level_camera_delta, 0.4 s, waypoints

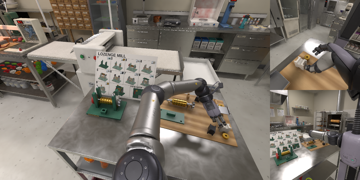R 426 505 372, 63 77 -11, -17 0 -99, 48, tips 13 9 104, 20 70 105, 5 70 105, -8 34 55. Base. Head -78 40. Camera 602, 0 64 76, 100 0 0

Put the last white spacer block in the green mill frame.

R500503500500500500489t500510500i499496500m500496500r500500499 B500500500
